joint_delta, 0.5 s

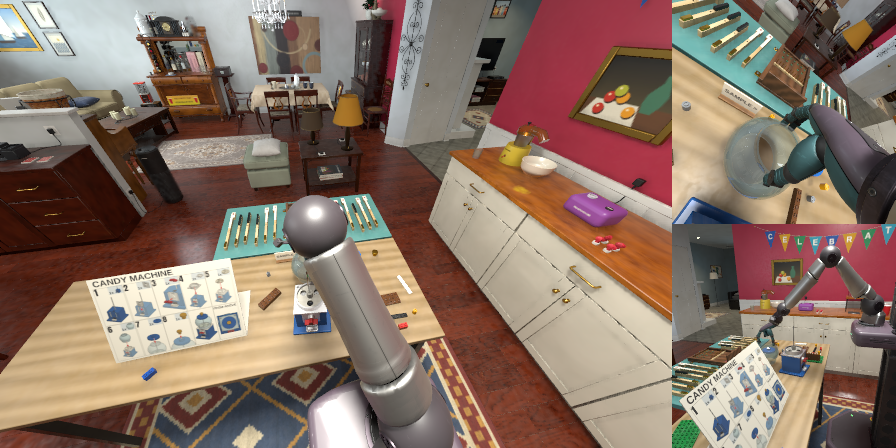R joints -27 46 -17 93 -7 7 29, 641 133 153, 0 0 -100, 100 -6 0, 79, tips 15 -2 125, 24 92 126, 6 92 125, -10 41 57, -22 41 52. Torso joints 755. Base. Camera 26 139 853, 73 -15 -66, -20 -98 0

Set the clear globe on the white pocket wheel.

R609289628536498652371485t501529500i499487501m500484498r500501499l500500500 B500500500
